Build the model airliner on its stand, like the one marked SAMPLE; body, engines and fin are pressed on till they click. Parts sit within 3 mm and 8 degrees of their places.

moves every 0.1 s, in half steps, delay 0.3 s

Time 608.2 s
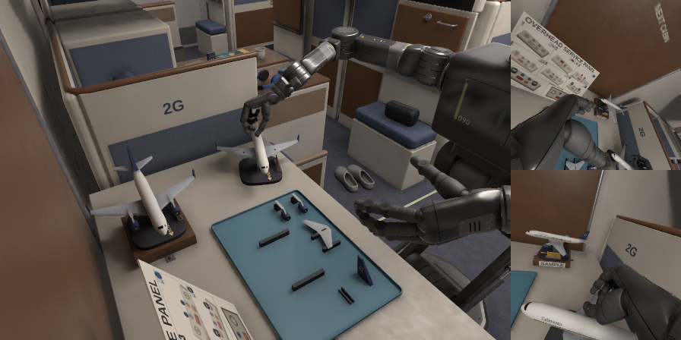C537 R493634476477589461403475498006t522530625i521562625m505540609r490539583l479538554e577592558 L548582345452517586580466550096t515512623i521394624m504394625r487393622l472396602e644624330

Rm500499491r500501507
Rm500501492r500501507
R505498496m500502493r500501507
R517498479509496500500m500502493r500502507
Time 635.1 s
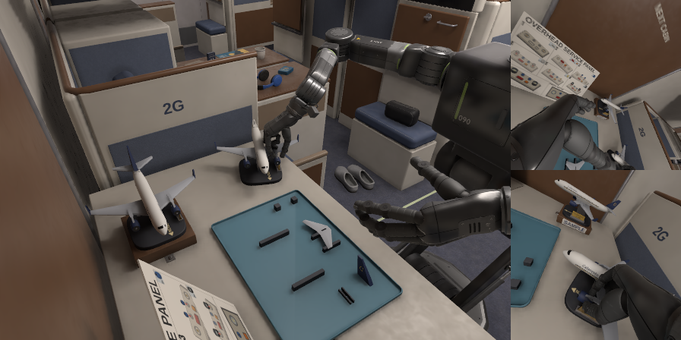C537 R512652472499600490401498487003t524530625i522556624m506540564r489544611l480538554e571592551 L548583345452517586580466550096t515512623i521394624m504394625r487393622l472396602e644624330

R503446497i499498500
R503468497t498500500i499499500
R502488499i500500501
hold
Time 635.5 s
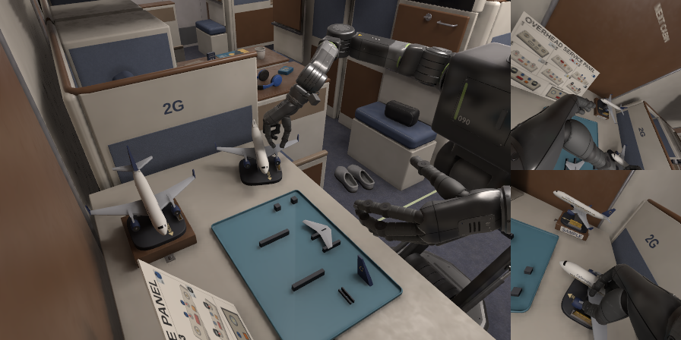C537 R511642471498599490401497487003t523530625i521556625m506540564r489544612l480538554e571588551 L548583345452517586580466550096t515512623i521394624m504394625r487393622l472396602e644624330

hold
hold
hold
Rt500499500i500503500
Rt498490502i499515503m500500502r500498497
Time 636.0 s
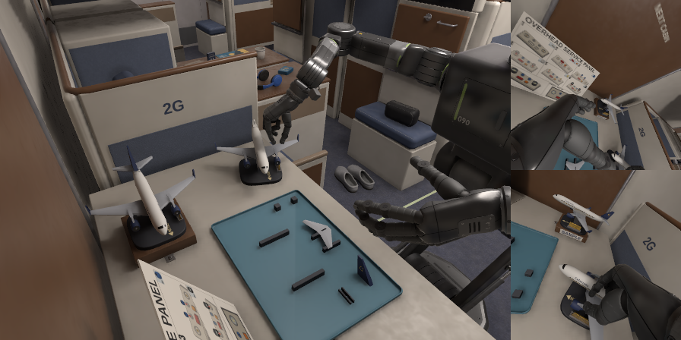C537 R511639471498599490401497487003t522530625i521556626m506540564r489544612l480538554e571587551 L548583345452517586580466550096t515512623i521394624m504394625r487393622l472396602e644624329

Rt496475502i497532502m500501505r501492484l500500501
Rt494465499i496541498m501502507r502492468l500500503
Rt495468496i495534495m501501506r501498464l500501504
Rm500502505r500504473l499501504
Rm500502504
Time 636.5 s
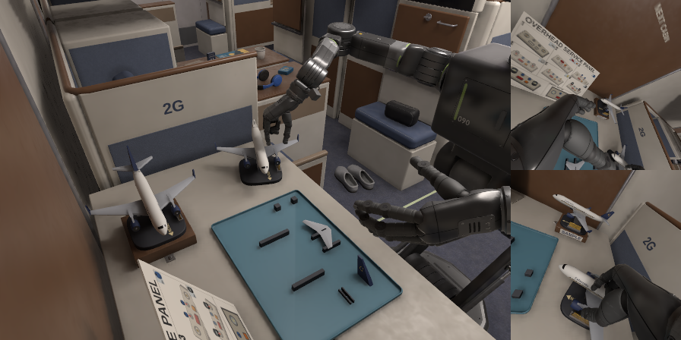C537 R511639471498599490401497487031t519514627i520579629m506541567r490537601l480538555e571587551 L548583345452517586580466550096t515512623i521394624m504394625r487393622l472396602e644624329

Rr499503495
Rt500499500r500501499
Rr500500499
hold
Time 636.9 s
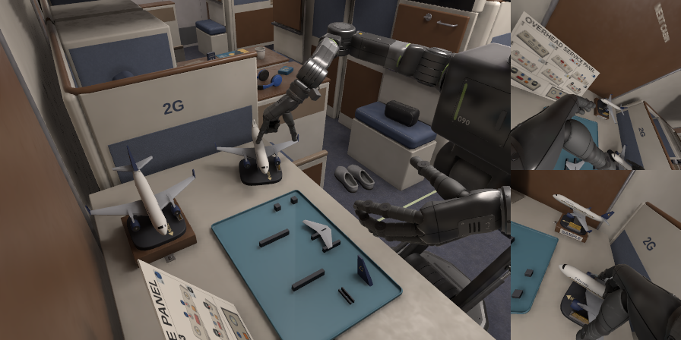C537 R511639471498599490401497487071t515488623i515605624m506543574r490539567l479539559e571587551 L548583345452517586580466550096t515512623i521394624m504394625r487393622l472396602e644624329

hold
hold
R512502477501494502500t500505502i500490502
R522508451501488502500t500511501i500484501
R529514429503482501500t500512501i500485497
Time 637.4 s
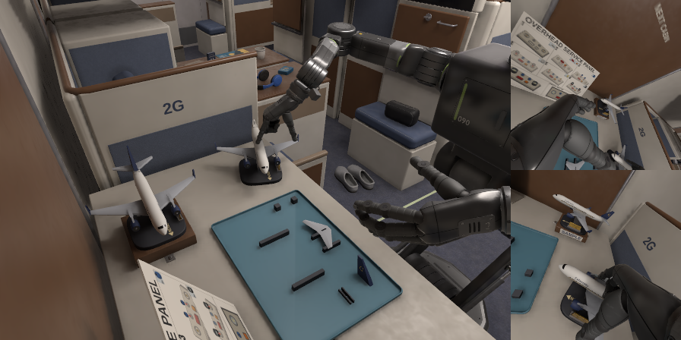C537 R511639471498599490401497487072t515487623i515606624m506544574r490540566l478539559e571587551 L548583345452517586580466550096t515512623i521394624m504394625r487393622l472396602e644624329

R533516419503478501500t500512501i500489491
R535518414503478503500i500489483
R536518411503478503500i500495491
R538518410503476501500t500500497i500497492
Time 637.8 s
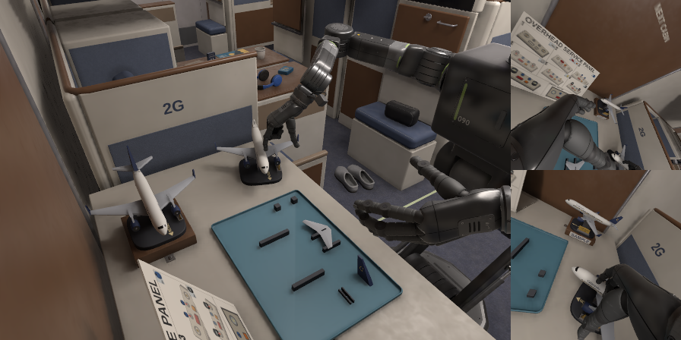C537 R515641462498600491402496479056t515496624i515590624m506544574r490540566l478539559e567587546 L548583345452517586580466550096t515512623i521394624m504394625r487393622l472396602e644624329

R538518410503476501500t500504493i500499497
R537520413503478503500t500508486
R539520412503476503500t501511489i500498500e475502426
R538518410503476501500t500508499i501494498m500500498r500501498l501500499e479502424
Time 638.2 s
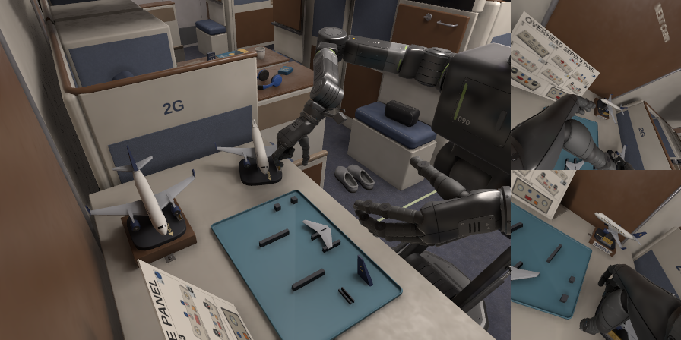C537 R522646443498600493408496462043t515504625i515580611m506544574r490540566l478539559e560587533 L548583345452517586580466550096t515512623i521394624m504394625r487393622l472396602e644624329

R536518411501476502500t499499500i500500499m499500500r500501500l501500500e483502424
R535520418501478502500t500500495i500501499m500500501
R533516423503480503500t499503497i500498500m500500499r500500499l500500499
R528512437503484501500t500499497i500501501m501500500r500500501l500500501
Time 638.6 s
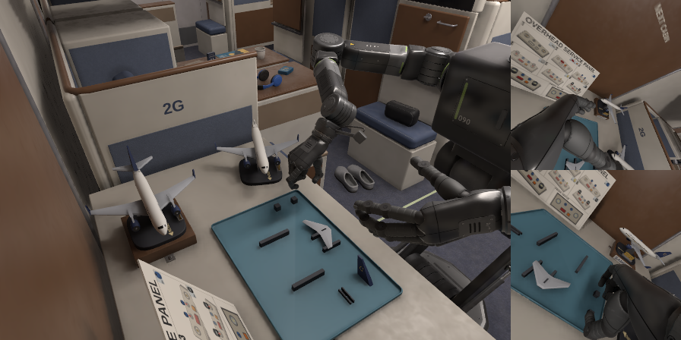C537 R530650423498600496416496446030t516515614i516577608m506544574r490540566l479539559e554588517 L548583345452517586580466550096t515512623i521394624m504394625r487393622l472396602e644624330

R521508453501488502500t500499499i500500501
R512504477t501499496i500503500m500500501l500500501
R505500496498498501500
hold
